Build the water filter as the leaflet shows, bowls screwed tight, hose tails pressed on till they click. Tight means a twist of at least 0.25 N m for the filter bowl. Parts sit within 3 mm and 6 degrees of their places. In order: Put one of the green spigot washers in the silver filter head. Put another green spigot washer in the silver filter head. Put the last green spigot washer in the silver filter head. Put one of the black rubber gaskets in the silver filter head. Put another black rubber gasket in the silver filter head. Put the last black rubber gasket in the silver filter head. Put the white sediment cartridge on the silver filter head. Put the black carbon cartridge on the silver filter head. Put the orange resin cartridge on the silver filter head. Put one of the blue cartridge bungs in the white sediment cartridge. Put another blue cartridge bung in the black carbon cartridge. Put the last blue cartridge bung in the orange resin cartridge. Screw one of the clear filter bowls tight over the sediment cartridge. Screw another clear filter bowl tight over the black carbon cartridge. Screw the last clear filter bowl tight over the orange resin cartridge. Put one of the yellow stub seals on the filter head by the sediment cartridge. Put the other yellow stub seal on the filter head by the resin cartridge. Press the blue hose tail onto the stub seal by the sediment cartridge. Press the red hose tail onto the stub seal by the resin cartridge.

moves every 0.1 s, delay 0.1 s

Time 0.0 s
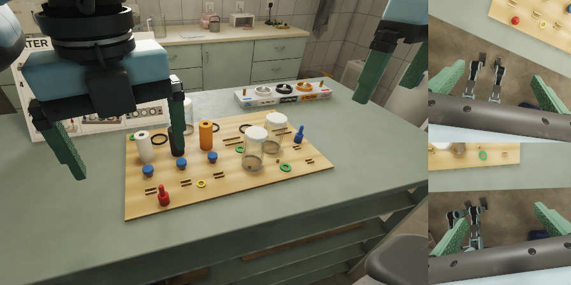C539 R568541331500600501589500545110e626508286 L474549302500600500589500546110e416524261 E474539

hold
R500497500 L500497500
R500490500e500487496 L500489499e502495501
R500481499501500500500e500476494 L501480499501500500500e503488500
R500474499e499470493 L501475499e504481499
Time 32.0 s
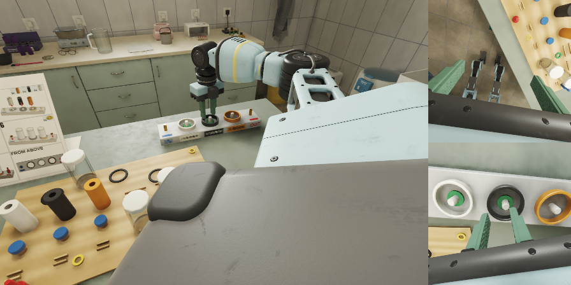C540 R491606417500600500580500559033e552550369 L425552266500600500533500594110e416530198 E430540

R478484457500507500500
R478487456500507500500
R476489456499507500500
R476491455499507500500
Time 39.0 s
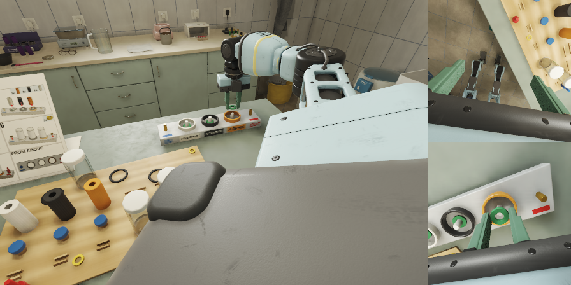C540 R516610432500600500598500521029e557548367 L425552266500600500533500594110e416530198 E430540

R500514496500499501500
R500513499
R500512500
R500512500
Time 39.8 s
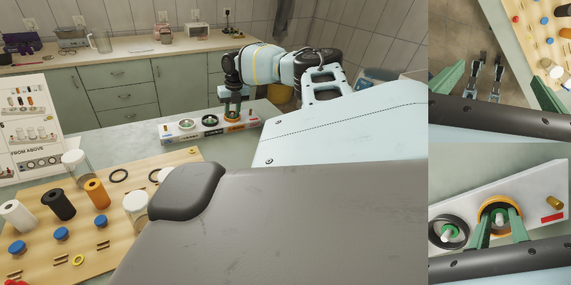C540 R516620431499600500598501522029e557549367 L425552266500600500533500594110e416530198 E430540

R500500501
hold
hold
R500500500500500500514
R500500500500500500504
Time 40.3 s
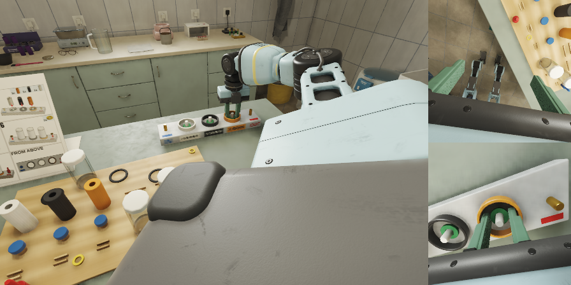C540 R516620431499600500598501522035e557550367 L425552266500600500533500594110e416530198 E430540

hold
hold
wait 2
R500490500
R498479499
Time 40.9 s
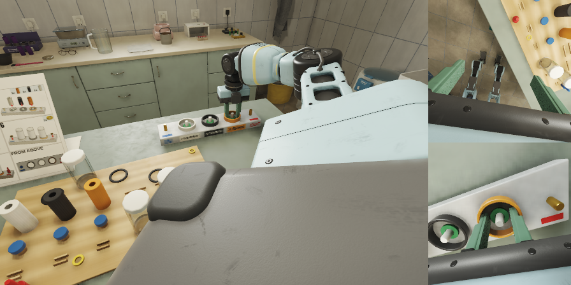C540 R516619431500600500598500522033e557549367 L425552266500600500533500594110e416530198 E430540

R488473491500498500500
R476474481500495500500
R469481476500490499500
R466489474499485500477
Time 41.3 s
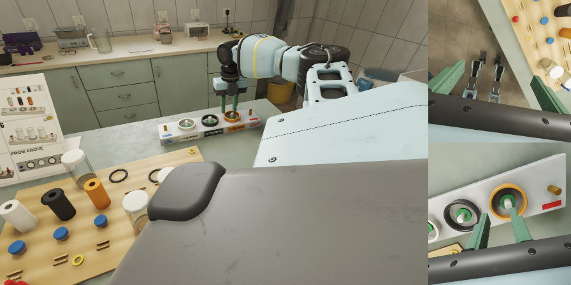C540 R509608425500600501596500527033e558547367 L425552266500600500533500594110e416530198 E430540

R465495474499482500500
R466497474500481500500
R466498474499481500500
R467499474499482500500
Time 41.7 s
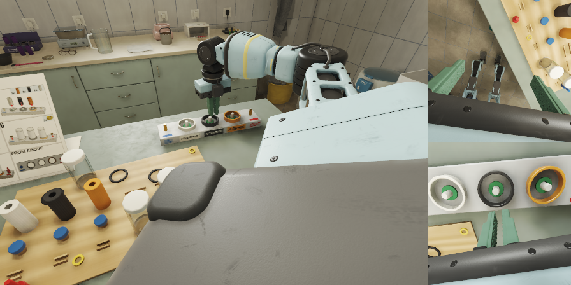C540 R494605413500600500585500552010e555549368 L425552266500600500533500594110e416530198 E430540

R466500474500482500500
R466500474500482500500
R467500474499482500500
R467500474499482500500
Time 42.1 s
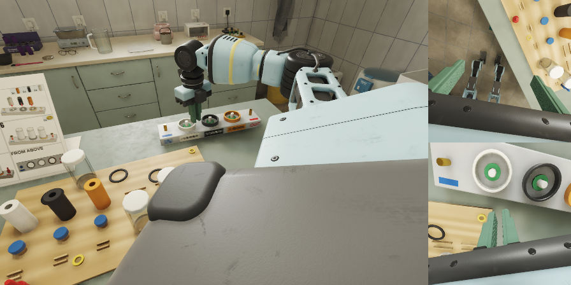C540 R479605402500600500567500574010e548552369 L425552266500600500533500594110e416530198 E430540

R466501474500482500500
R466502474500482500500e476506503
R466502474499481500500e475506502
R467501474499481500500
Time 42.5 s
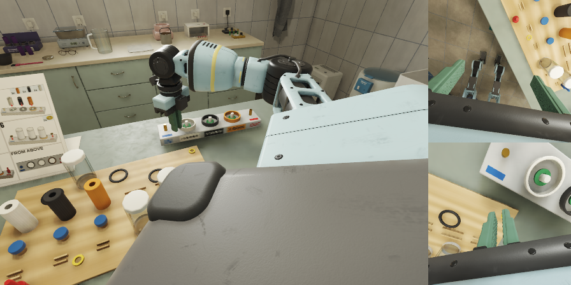C540 R465605390500600500544500590010e537556371 L426552266500600500533500594110e416530198 E430540

R467503473500482500500
R466503474500482501500
R467503474500482500500
R467503474500482500500
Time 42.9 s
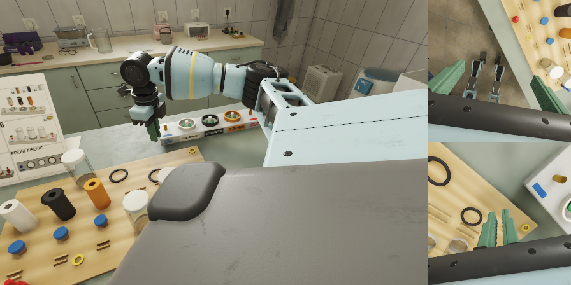C540 R450606378500600500517500599010e524560370 L426551266500600500533500594110e416530198 E430540

R466504473500482500500
R466505474500482500500
R466506473499484500500
R468508474500487500500
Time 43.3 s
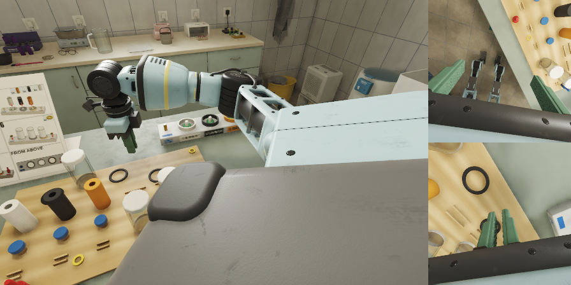C540 R435608366501600500489500599010e509563366 L426551266500600500533500594110e416530198 E430540

R477510481500493501500
R486510489500498501500
R494507496e495499498
R499502499500500500500
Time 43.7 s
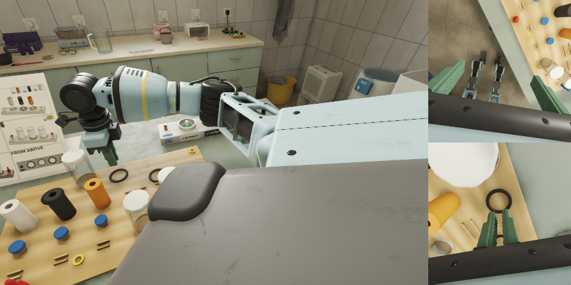C540 R426612358500600500480500598010e503565364 L426551266500600500533500594110e416530198 E430540

hold
hold
R501509501
R501519502500499500500
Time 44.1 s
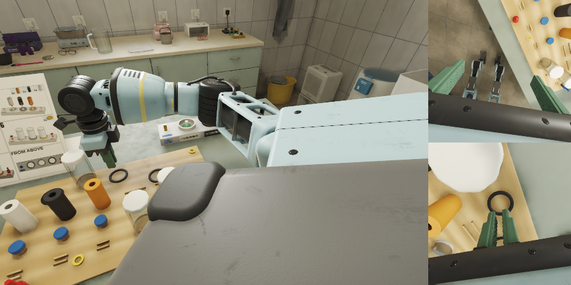C540 R426613358500600500480500598010e503565364 L425552266500600500533500594110e416530198 E430540

R501525502
R500525501
R500520500
R500514500500500500511
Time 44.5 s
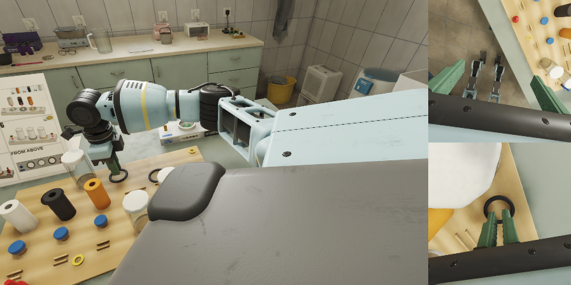C540 R426623359500600500479500598010e503569363 L425552266500600500533500594110e416530198 E430540

R500507500
hold
hold
hold
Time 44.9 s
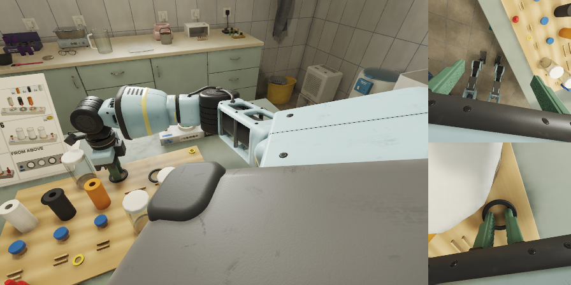C540 R426625359500600500479500598018e503570363 L425552266500600500533500594110e416530198 E430540

hold
R502491502500500500507
R505481506
R513475517
R523475529
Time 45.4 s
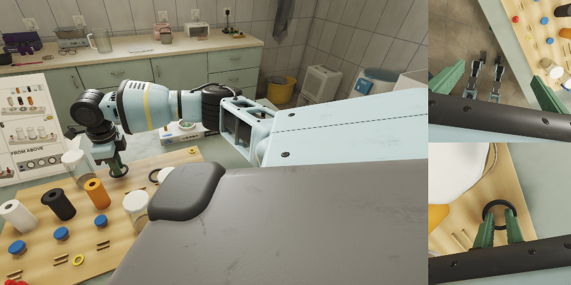C540 R429619363500600500479500598019e506567365 L426552266500600500533500594110e416530198 E430540

R530478537
R533483539
R534486541
R533488541e527487506
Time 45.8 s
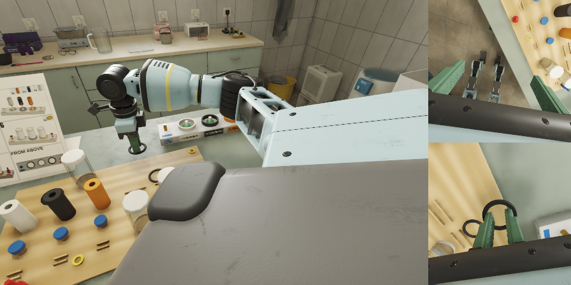C540 R443610380500600500479500598019e519562369 L425552266500600500533500594110e416530198 E430540

R534490541
R534491542
R534493542499500500500
R534495542
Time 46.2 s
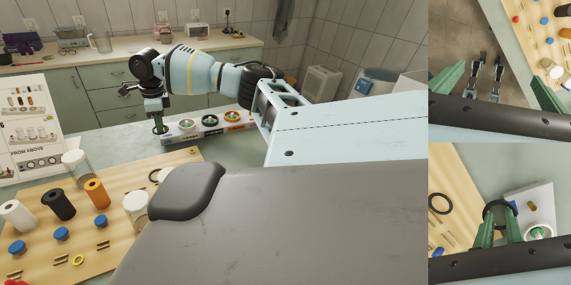C540 R458607399500600500479500598019e529558370 L425552266500600500533500594110e416530198 E430540

R533497540
R530500536
R521505525
R512508514
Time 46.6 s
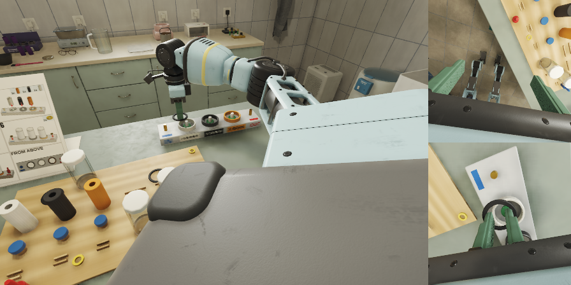C540 R470607414500600499479501598019e533557371 L425552266500600500533500594110e415530198 E430540

R505506506
hold
hold
hold
R502505501
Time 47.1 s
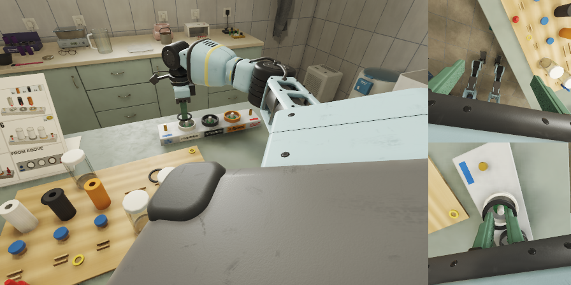C540 R471608416500600500479500598019e533557371 L425552266500600500533500594110e416530198 E430540

R504510501501500500500
R504512501
R501511500
R500510500
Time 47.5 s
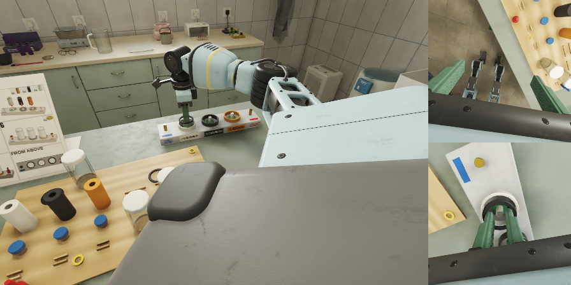C540 R472613416500600500479500598019e534558370 L425552266500600500533500594110e416530198 E430540

R500510500
R500509500
R500508500
R500505500
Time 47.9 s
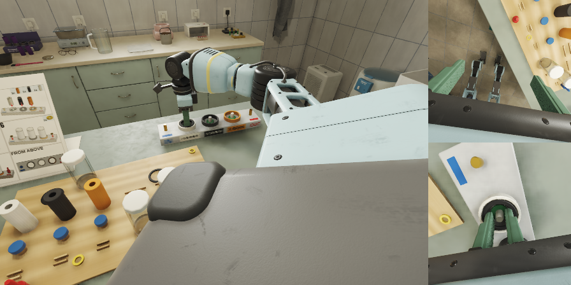C540 R472617416500600500479500598019e534559370 L425552266500600500533500594110e416530198 E430540

hold
hold
R500499500500500500497
hold
R500500500
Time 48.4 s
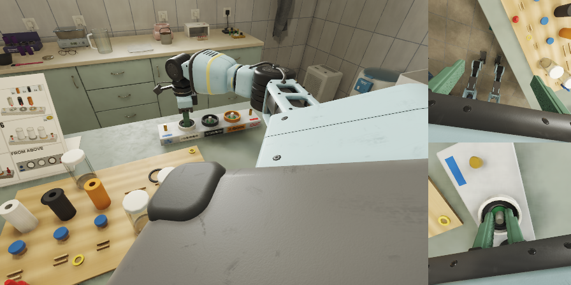C540 R472617416500600500479500598016e534559370 L425552266500600500533500594110e416530198 E430540

hold
hold
hold
R500491500
R499481499
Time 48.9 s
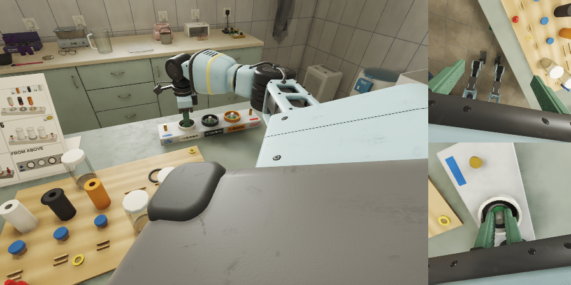C540 R473617416500600500479500598016e534559370 L425552266500600500533500594110e416530198 E430540

R497474491
R494472481
R490478468e510490500
R486488458500501500494
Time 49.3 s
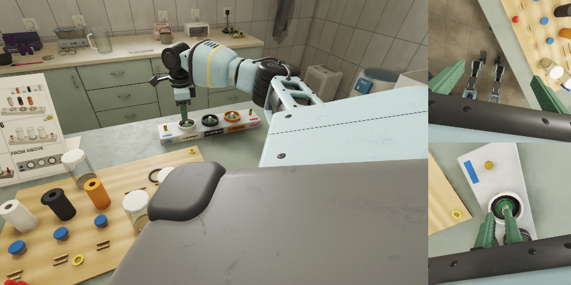C540 R471606410500600501479499598016e537555371 L425552266500600500533500594110e416530198 E430540

R486496454
R486501453
R485503453
R485504453
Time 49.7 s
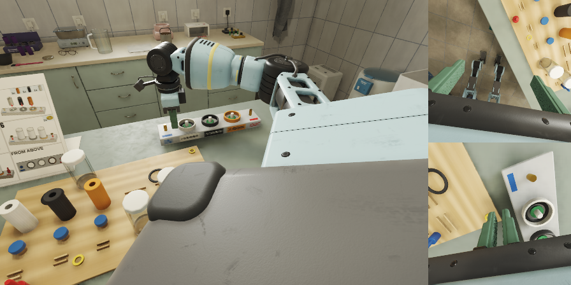C540 R465604390500600501480499598010e539555370 L425552266500600500533500594110e416530198 E430540

R485507453
R486508454
R487509457
R488511463
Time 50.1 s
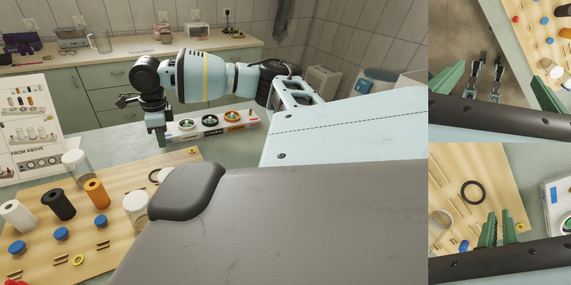C540 R459607369500600501480499598010e535558370 L425552266500600500533500594110e416530198 E430540

R492512475e490503500
R496512487
R499507496
hold
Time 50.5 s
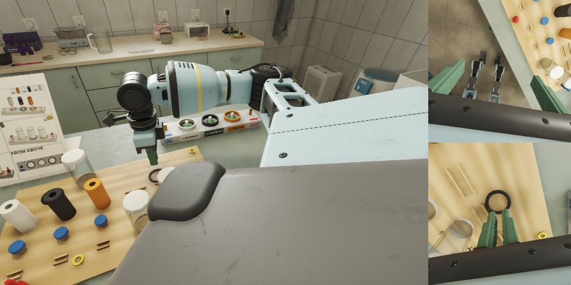C540 R456612359500600500480500598010e532559370 L426552266500600500533500594110e416530198 E430540

R500500500
hold
R500501500
R500509500
R500518500
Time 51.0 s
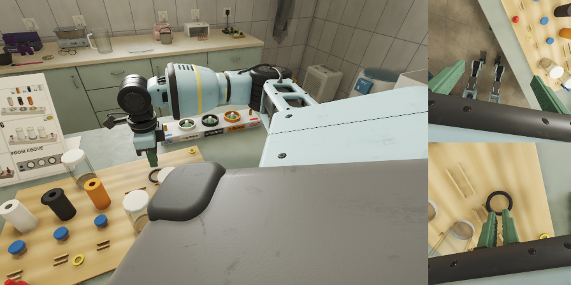C540 R456614359500600500480500598010e532560370 L426552266500600500533500594110e416530198 E430540

R501524500
R500526500
R500522500500499500500
R500515500500499500511
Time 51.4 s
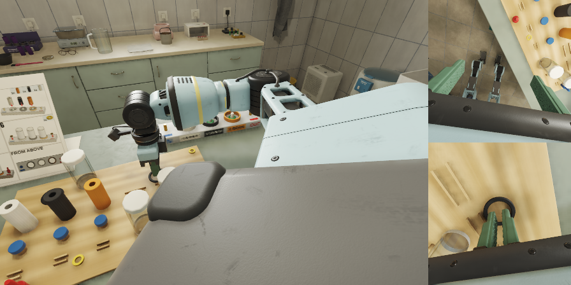C540 R456624359500600500479500598010e532562370 L426552266500600500533500594110e416530198 E430540

R501507500
hold
hold
hold
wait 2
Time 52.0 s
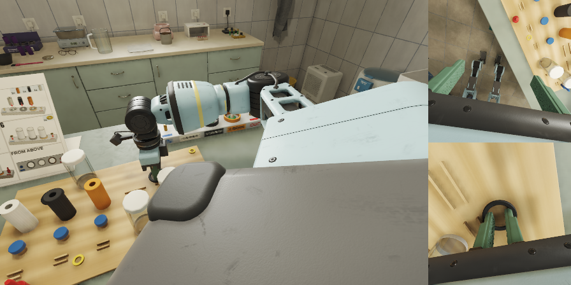C540 R456626359500600500479500598018e532563370 L426552266500600500533500594110e416530198 E430540

R501492501500500500507
R502483504
R508477515
R515476527
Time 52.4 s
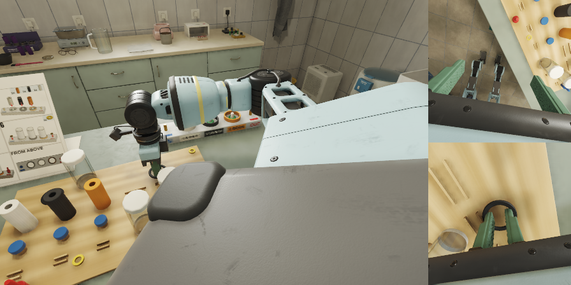C540 R458619362500600500479500598019e535560370 L426552266500600500533500594110e416530198 E430540

R521479535
R523483539
R524486541
R524488541500501499500
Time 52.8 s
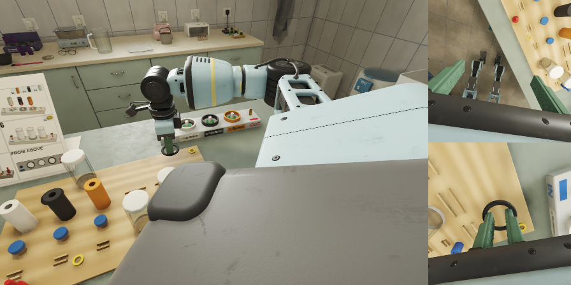C540 R467612379500600500479500598019e544555370 L426552266500600500533500594110e416530198 E430540

R525490541
R525491541500500500500
R525492542
R525493542
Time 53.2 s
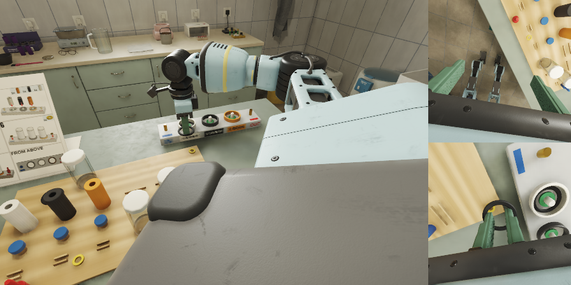C540 R478607398500600500479500598019e549552369 L426552266500600500533500594110e416530198 E430540

R525495542
R525496541
R524498539
R521501535
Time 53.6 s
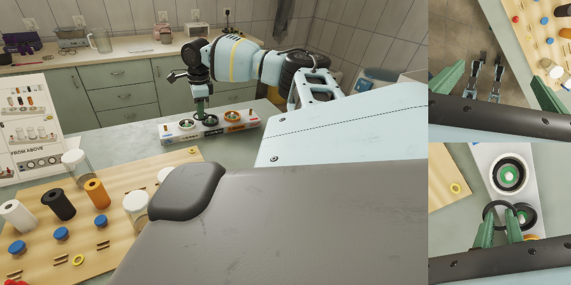C540 R489605416500600500479500598019e550552369 L426552266500600500533500594110e416530198 E430540

R514506523
R506509512
R502506505
hold
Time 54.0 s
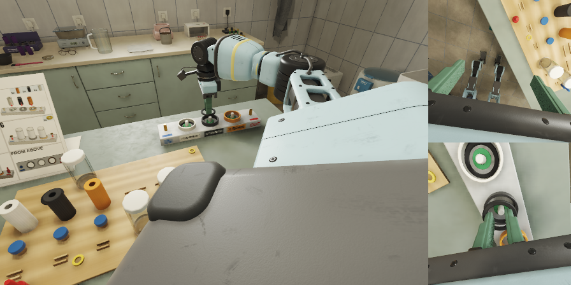C540 R493608423500600500479500598019e548553369 L426552266500600500533500594110e416530198 E430540

hold
hold
R503506500
R505512501
R504513500
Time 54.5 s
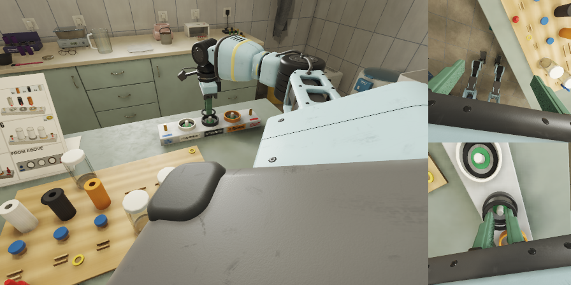C540 R494610424500600500479500598019e548553369 L426552266500600500533500594110e416530198 E430540

R501511500499500500500
R500510500
R499510500
R500509500
